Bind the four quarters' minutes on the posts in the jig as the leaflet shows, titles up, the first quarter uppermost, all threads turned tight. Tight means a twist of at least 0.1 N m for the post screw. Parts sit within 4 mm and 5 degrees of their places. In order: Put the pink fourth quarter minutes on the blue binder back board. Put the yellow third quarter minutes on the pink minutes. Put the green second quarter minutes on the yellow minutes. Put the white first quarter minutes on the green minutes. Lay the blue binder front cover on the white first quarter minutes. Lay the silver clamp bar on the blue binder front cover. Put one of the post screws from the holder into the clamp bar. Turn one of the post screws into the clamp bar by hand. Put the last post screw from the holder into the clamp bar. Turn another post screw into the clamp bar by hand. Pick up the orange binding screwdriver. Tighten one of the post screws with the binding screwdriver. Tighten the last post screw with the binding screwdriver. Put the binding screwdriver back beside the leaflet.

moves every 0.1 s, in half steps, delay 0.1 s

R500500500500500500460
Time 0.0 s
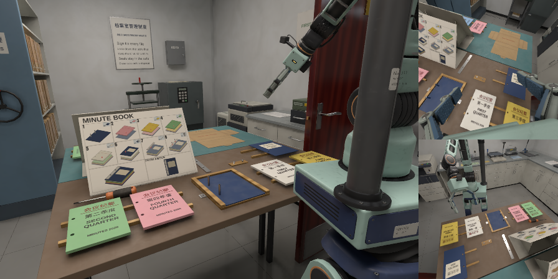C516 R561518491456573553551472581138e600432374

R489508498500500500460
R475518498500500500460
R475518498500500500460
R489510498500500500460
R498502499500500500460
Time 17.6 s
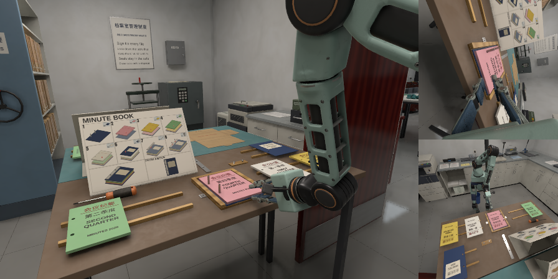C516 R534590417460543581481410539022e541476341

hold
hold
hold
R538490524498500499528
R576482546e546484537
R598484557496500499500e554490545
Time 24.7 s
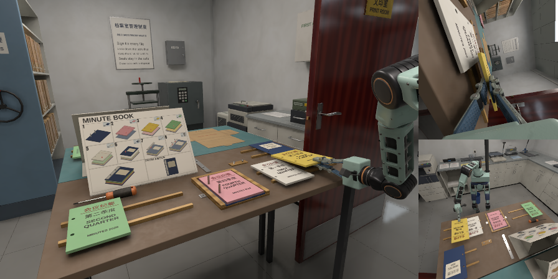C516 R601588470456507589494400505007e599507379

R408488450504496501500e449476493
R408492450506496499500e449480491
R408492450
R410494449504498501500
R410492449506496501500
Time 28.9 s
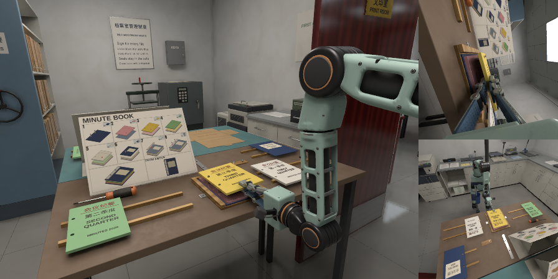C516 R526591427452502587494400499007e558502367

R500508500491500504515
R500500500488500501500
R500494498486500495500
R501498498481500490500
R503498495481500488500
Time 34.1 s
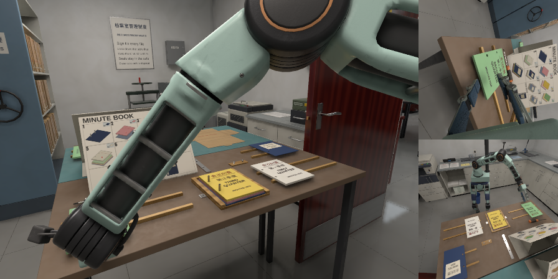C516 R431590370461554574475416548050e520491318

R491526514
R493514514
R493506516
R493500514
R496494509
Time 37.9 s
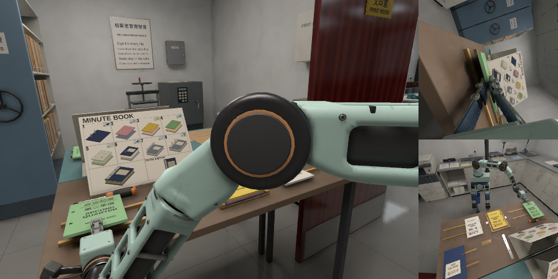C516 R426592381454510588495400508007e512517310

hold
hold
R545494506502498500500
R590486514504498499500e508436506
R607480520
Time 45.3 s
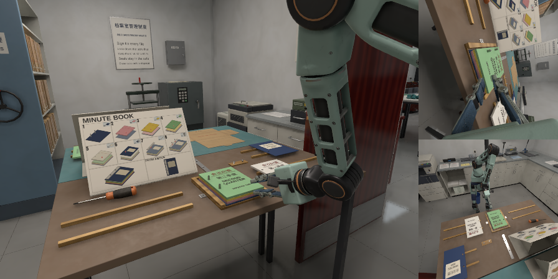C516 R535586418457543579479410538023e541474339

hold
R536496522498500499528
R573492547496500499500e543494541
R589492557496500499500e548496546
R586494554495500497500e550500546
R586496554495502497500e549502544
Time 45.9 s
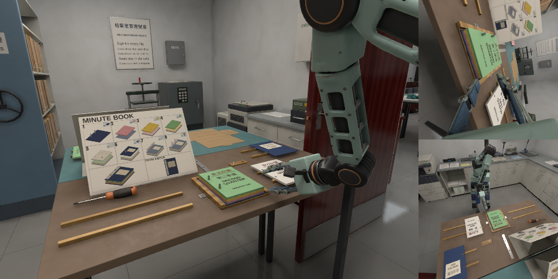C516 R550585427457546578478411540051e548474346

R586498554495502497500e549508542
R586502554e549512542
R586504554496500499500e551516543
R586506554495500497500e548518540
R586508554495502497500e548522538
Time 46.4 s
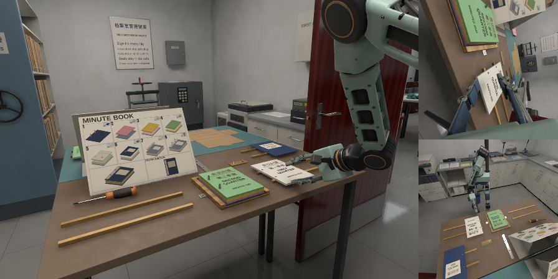C516 R574585442458550576476413544050e562476358

R584512552495502497500e550526538
R582514551e547530536
R572512543498502499500e542528529
R557510534498502499500e534524523
R531506519
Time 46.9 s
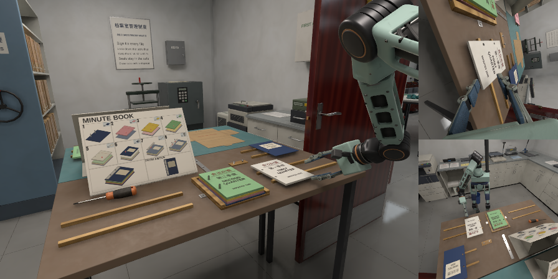C516 R595588455460554574475416548050e575484368

hold
hold
hold
R497514507500500498500
R494530512
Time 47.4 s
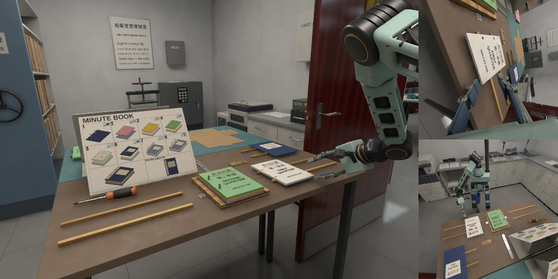C516 R597589457460554574475416548050e578486369

R493530514
R495520514500502500500
R493510514
R491504514
R494496512
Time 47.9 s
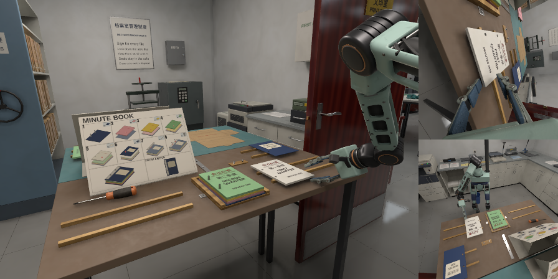C516 R596594460461555574474416548049e578490371

R497490507
R499488504502500500500
R499488502504500501500
R499488502507500504500
R498492500512500507500e501514506
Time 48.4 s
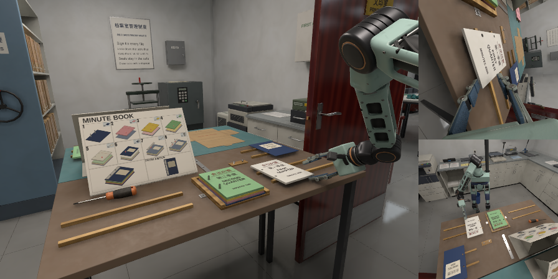C516 R595592462461553575475415547051e578489371

R500496498516500508500
R502498500518500508500
R502498500519500510500
R500500498519500512500
R501500498521500511500
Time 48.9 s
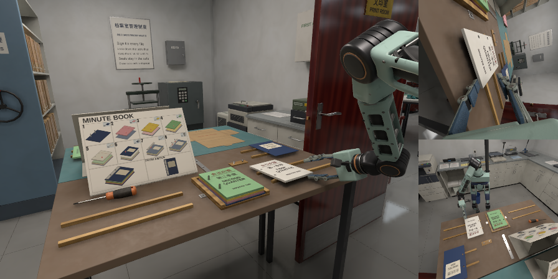C516 R595591462457537582482407533051e580494373

R502498500521500511500
R501500498519500510500
R500500498519500510500
R498502500519500510500
R499502502516498508500e512540509
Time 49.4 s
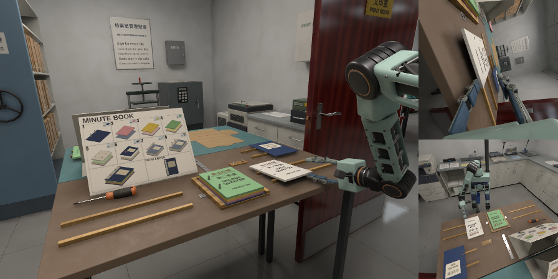C516 R595591461455517587492401515051e586503377

R497500507510498506500
R494500512505500503500
R491500514
R488500519
R488500519
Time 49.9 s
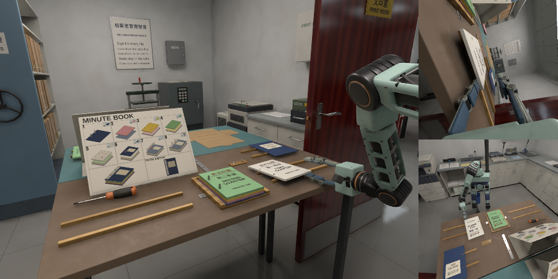C516 R594591464454510588495400508051e588509378

R490500519502500501460
R494502512502500501460
R497504505500500500460
R500504500498500499460
R500504500500500500470
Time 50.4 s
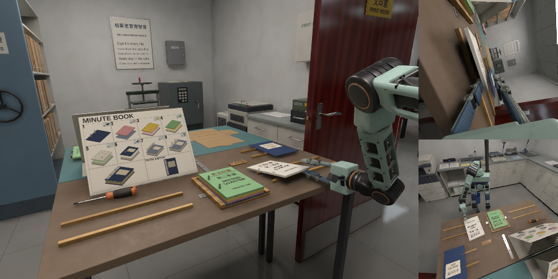C516 R592592467453509588495400508024e588510378

hold
hold
hold
hold
hold
R471480480502502500500
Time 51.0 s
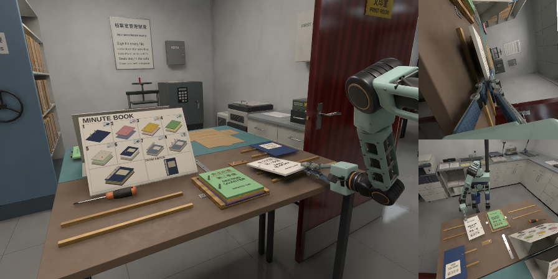C516 R592592467454509588495400508007e588511378

R441462458504504499500e449454483
R425456452506504501500e442452479
R426460454506502501500e449458477
R425468452508502500500e451464476
R423474450508502500500e451472476
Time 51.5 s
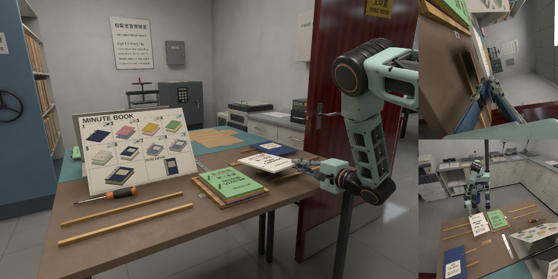C516 R578584458457507590494400505007e576500374

R423482450506502501500e451480476
R423488450506502499500e453486476
R420492449508502498500e453492476
R420500449508502500500e454502478
R423508450506502501500e456512479
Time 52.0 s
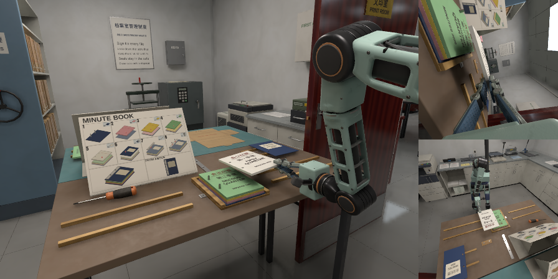C516 R555580443460502592492400499007e560494365

R425518450506502499500e454520480
R439518457506500501500e461522484
R451516466504498501500
R474506484
hold
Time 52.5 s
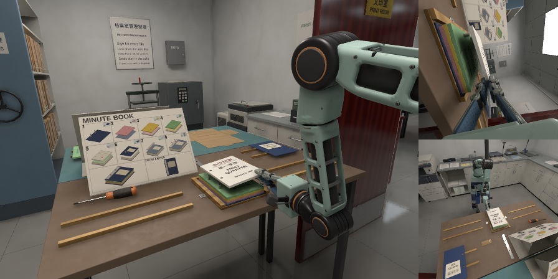C516 R539584432462499592491401495007e551498362

hold
hold
R500498500502502501500
R500500500
R500508498
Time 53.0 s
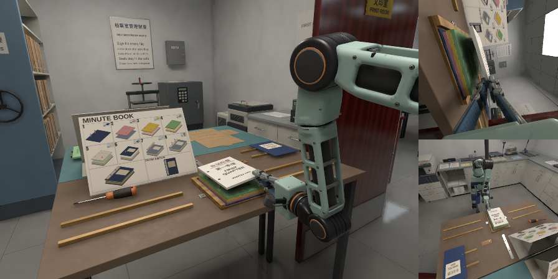C516 R538584432462499592491401495007e551498361

R500516498501502504500
R500516498
R500512500
hold
R502500501
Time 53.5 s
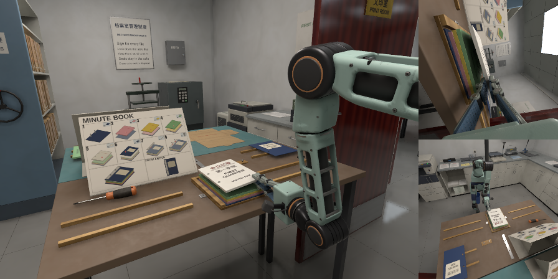C516 R537587431463498593492400495007e551502362

R504500501502500500500
R505500503
hold
R501500504
R499500504
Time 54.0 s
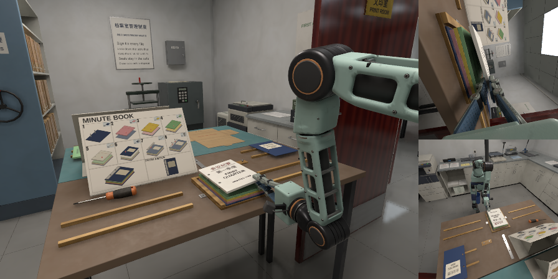C516 R538587432462498593492401494007e551502363

hold
R500502500
R500504498
hold
R500502500500502500500
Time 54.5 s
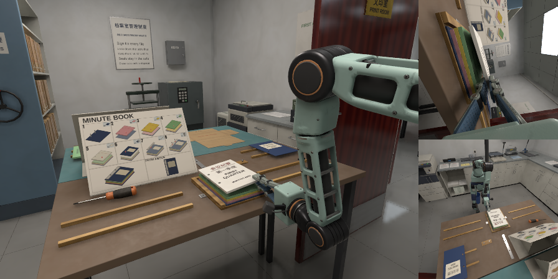C516 R538588432463497593492401494007e551503363

hold
hold
R500500500500502500510
R500500500500502500506
hold
hold
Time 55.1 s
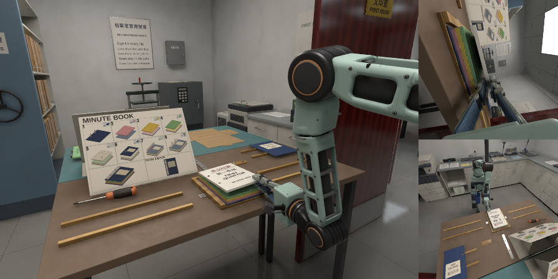C516 R538588432463498593492401494015e551503363

R504500501
R513500501
R523500501
R527500502
R527500502500498500508
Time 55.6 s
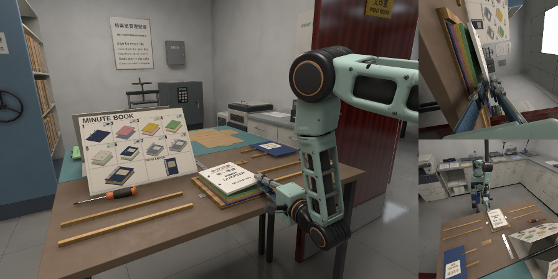C516 R540588432464498593492400495014e552503364

R529500501496498501500
R530496495487496499500e510474500
R530488487479494497500
R530484479471490499500
R531484474467490498500
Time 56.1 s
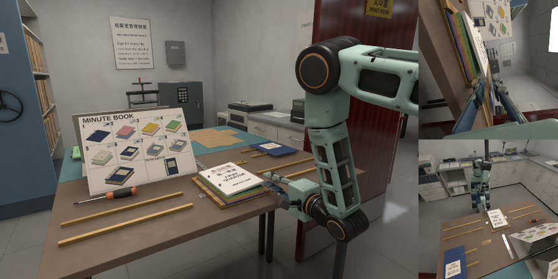C516 R548587431460507592491400503022e555497364

R524490480473492498500
R510496489
hold
hold
R500500500500500500500
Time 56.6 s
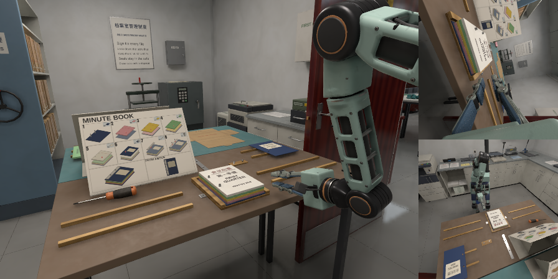C516 R553585427455523586489403521022e560484362

B501499500
B504495500
B507490500
R500500502 B510485500
B512480500
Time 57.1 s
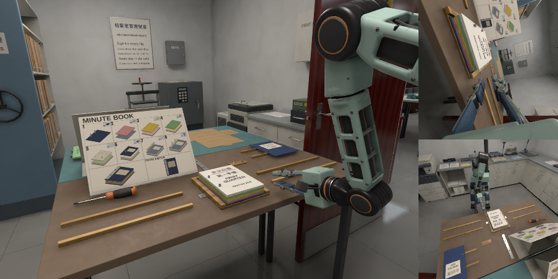C516 R555585429456523587489403521022e562484364

B515475500
B518472500
B520469500
B522466501
B523465501
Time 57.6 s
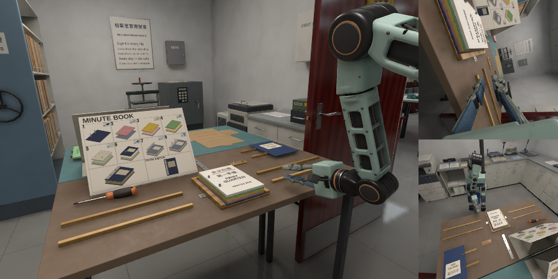C516 R568585441455523586489403521022e574484375

B523464500
B523464500
B523464500
B522466500
B521467500
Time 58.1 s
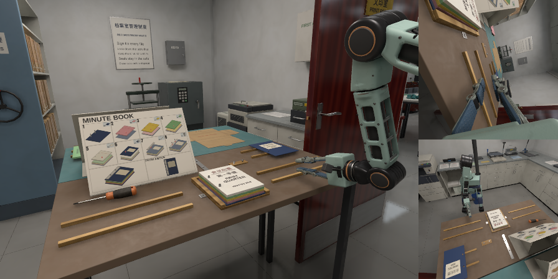C516 R585585458455523586489403521022e591484391

B519470500
B517473500
B515477500
B512482501
B509487501
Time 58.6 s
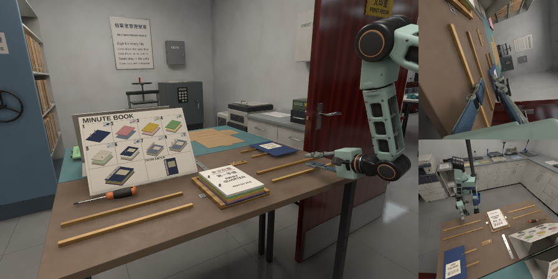C516 R597585470455523586490403521022e604484404

B505492500
hold
hold
hold
hold
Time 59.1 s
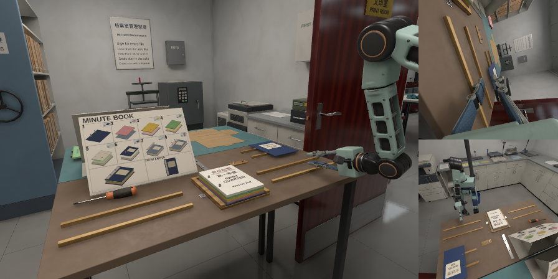C516 R599585472455523586489403521022e607484407

hold
R506494544495500497540
R515488589488500494540
R519488608486500491540e528468496
R518490605484500492540e522480499
R516494605484500492500e524490507
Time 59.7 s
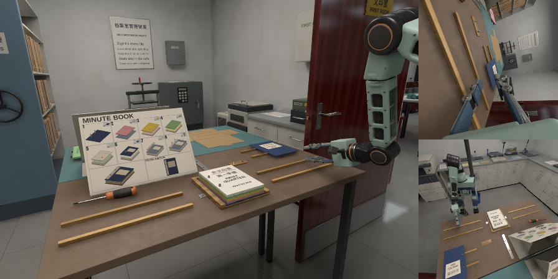C516 R602584488456530585486405527042e612480407

R521498606486500491500e528502514
R521502606486500491500e529514520
R519504607484500492500e533522525
R518508605484500493500e535532529
R518514603486500493500
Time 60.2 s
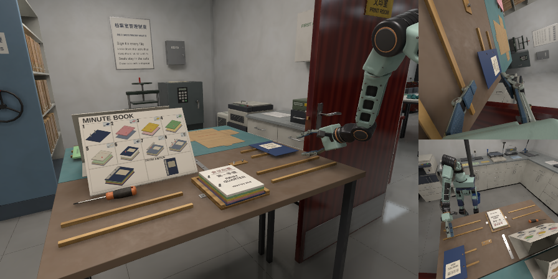C516 R606583516458545579479411540069e619482411

R517514590488502493500
R515510573490502494500
R510504541
hold
hold
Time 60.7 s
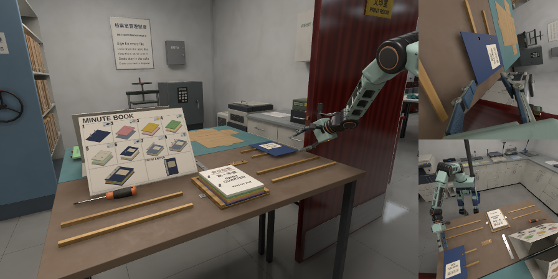C516 R610586537460554574475416548069e629492418

hold
R500502500
hold
hold
R500502500
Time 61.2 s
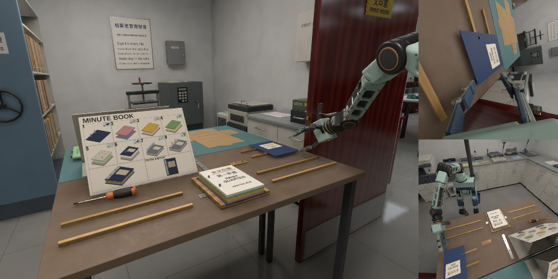C516 R610586537460554574475416548069e628492418

hold
hold
hold
R497514505500500498500
R494528512
R493532514
